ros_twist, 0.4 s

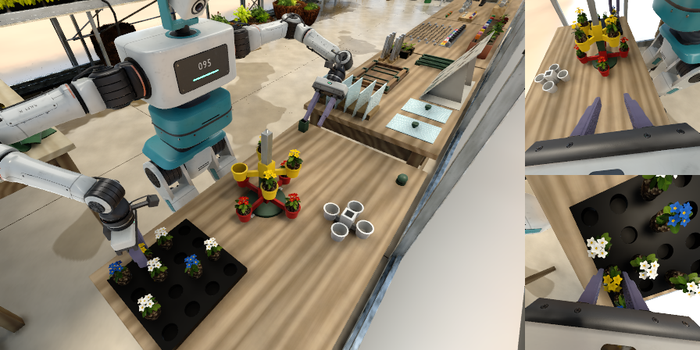R 275 -421 56, 0 1 -100, 87 -50 0, 42. L 360 334 175, 0 -71 -71, -100 0 0, 54. Base. Camera 787 -501 749, -46 56 -69, 77 64 0

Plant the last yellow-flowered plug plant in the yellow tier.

right_twist: {linear: {x: 0.001, y: 0.016, z: 0.134}, angular: {x: -0.02, y: 0.00, z: 0.09}}
right_gripper: {position: 0.040}
left_twist: {linear: {x: 0.000, y: 0.000, z: 0.000}, angular: {x: 0.00, y: 0.00, z: 0.00}}
left_gripper: {position: 0.054}
cmd_vel: {linear: {x: 0.000, y: 0.000}, angular: {z: 0.000}}
